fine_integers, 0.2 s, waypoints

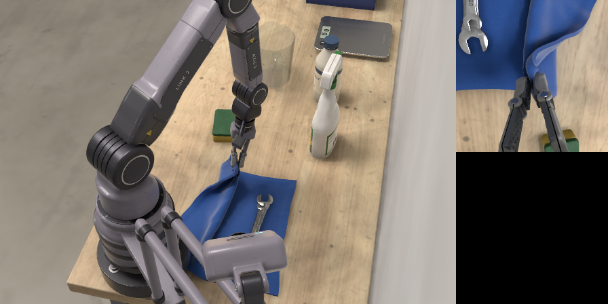R 288 66 94, -22 -4 -98, -88 44 18, 4. Camera -201 -803 1213, 32 60 -74, 86 -51 -4
28756,6648,9417,15505,-24878,-1157,426

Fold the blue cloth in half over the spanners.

30918,4490,7807,18405,-23681,-1194,0
